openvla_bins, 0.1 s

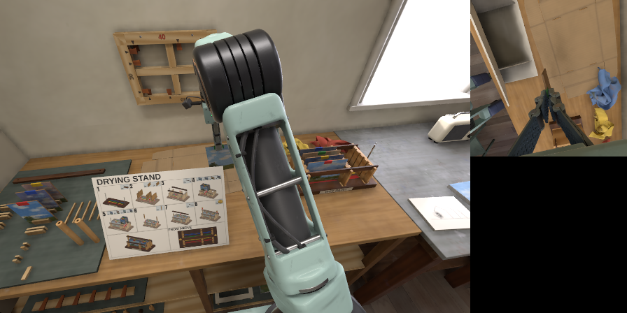R -62 -44 745, 6 74 67, -16 -66 74, 3. Base. Camera 746, 0 -75 -67

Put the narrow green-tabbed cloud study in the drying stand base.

128 128 128 128 128 128 0 128 115 128
